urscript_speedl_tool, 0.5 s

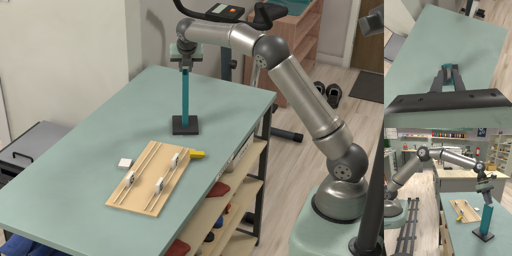R -13 941 1865, -3 87 50, 100 1 5, 22. Base. Camera 1192, 1 54 84, 100 -1 0

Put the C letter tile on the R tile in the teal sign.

speedl(in_tool([0.014, -0.001, -0.030, 0.00, 0.00, 0.00]), a=5)
rq_move(204)
set_base([0.000, 0.000, 0.000])
